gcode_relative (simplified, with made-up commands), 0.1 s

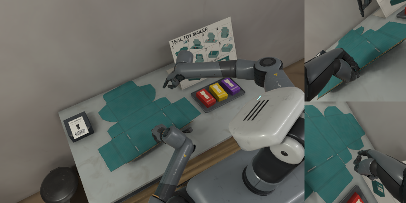R 663 -193 131, -31 -17 -93, 87 33 -35, 0, tips 34 82 88, 32 131 109, 6 40 64, -13 37 59. L 480 3 63, 0 -1 -100, -100 -10 0, 1, tips 17 -35 123, 24 -52 124, 6 -53 124, -13 -51 122. Base. Camera -7 252 1074, 56 -24 -79, -48 -88 -7

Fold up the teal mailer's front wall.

T2 G91 G1 X0.1 Y0.5 Z-0.7 A0.1 B-0.2 C-0.1 S0.0
T2 M100 (thumb) 0.1 -1.1 -0.5
T2 M100 (index) -0.1 1.3 -0.3
T2 M100 (middle) 0.0 1.7 -0.4
